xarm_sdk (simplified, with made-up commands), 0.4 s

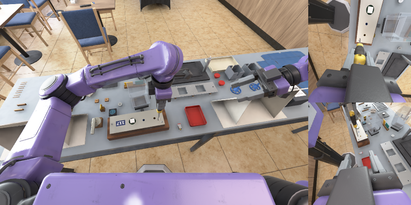R 400 -315 322, 0 82 -57, 100 0 0, 56. L 382 -25 272, 0 1 -100, 99 13 1, 32. Base. Head 0 57. Camera 120 -1 682, 54 0 -84, 0 -100 0
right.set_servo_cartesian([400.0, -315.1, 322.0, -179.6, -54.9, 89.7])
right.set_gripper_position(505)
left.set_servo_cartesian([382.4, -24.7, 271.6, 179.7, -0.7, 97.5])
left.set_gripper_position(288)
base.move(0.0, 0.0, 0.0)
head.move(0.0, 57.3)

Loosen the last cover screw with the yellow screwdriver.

right.set_servo_cartesian([399.9, -314.9, 322.0, -179.6, -55.0, 89.6])
left.set_servo_cartesian([383.3, -43.1, 266.2, 179.7, -0.7, 71.6])
left.set_gripper_position(202)
